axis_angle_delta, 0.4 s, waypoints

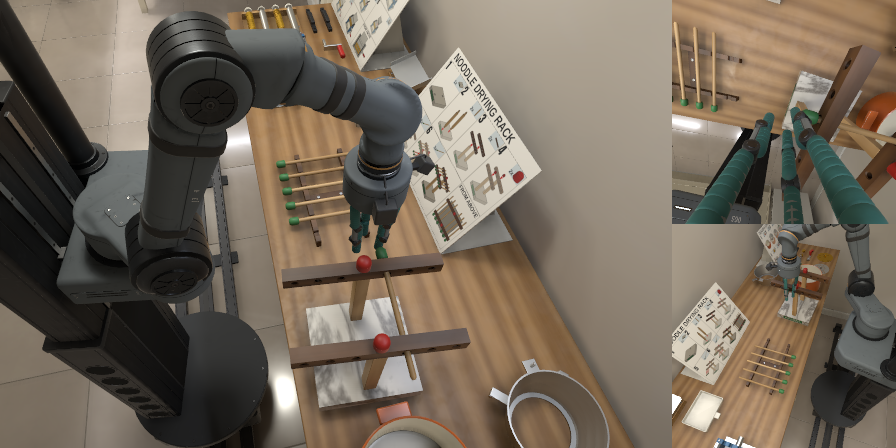R 471 -33 232, 0 -1 -100, 90 -43 0, 31. Base. Camera 358 -462 900, 7 57 -82, 100 -8 3

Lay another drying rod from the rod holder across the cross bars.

position: 0.1 -0.5 0.0; rotation: -0.40 0.16 -0.90 0.4
base: 0.0 0.0 0.0
